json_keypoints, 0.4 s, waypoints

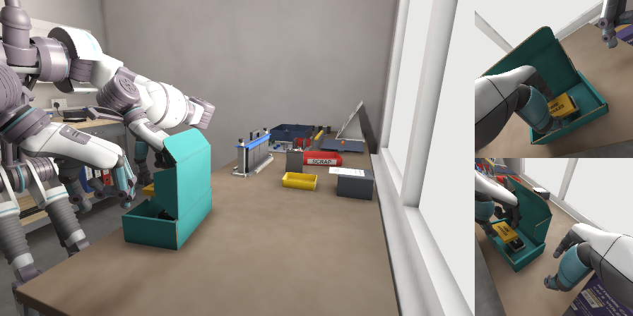R 682 -138 155, -17 20 -97, 75 66 0, 31, tips 21 23 154, 22 93 155, 8 54 93. L 610 60 120, -1 1 -100, -96 -27 1, 27, tips 22 -25 153, 22 -89 155, 9 -56 78. Base. Camera 1136 -409 364, -50 83 -26, 86 52 0
{"right": {"points": [701.8, -161.6, 270.8, 662.5, -154.8, 154.8, 700.7, -121.6, 154.9], "thumb": [21.2, 22.7, 153.5], "index": [21.6, 93.2, 154.7], "middle": [8.4, 54.2, 93.0]}, "left": {"points": [610.9, 59.3, 240.1, 587.3, 53.8, 120.3, 632.5, 66.3, 120.0], "thumb": [22.2, -25.3, 153.0], "index": [22.2, -88.9, 154.6], "middle": [8.7, -56.3, 78.5]}, "base": [0.0, 0.0, 0.000]}

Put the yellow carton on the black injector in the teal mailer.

{"right": {"points": [701.6, -161.1, 269.7, 662.1, -154.4, 153.8, 700.6, -120.9, 153.8], "thumb": [21.5, 22.1, 153.0], "index": [21.5, 93.7, 154.7], "middle": [8.3, 54.3, 93.4]}, "left": {"points": [631.0, 65.1, 220.1, 614.2, 61.7, 100.3, 645.1, 70.5, 100.0], "thumb": [22.9, -33.1, 151.9], "index": [23.0, -82.2, 153.4], "middle": [8.8, -55.4, 79.3]}, "base": [-0.1, -0.3, 0.000]}
